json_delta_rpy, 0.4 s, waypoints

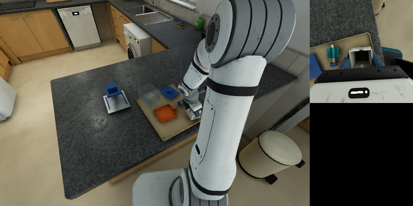R 450 -130 973, 9 -35 -93, -97 -25 0, 56. Camera 3 141 1568, 66 -7 -74, -11 -99 0

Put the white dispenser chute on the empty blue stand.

{"arm": {"position": {"x": 10.4, "y": 27.8, "z": 92.8}, "rotation": {"roll": 0.0, "pitch": -0.4, "yaw": 7.1}, "grip": 0.46}}
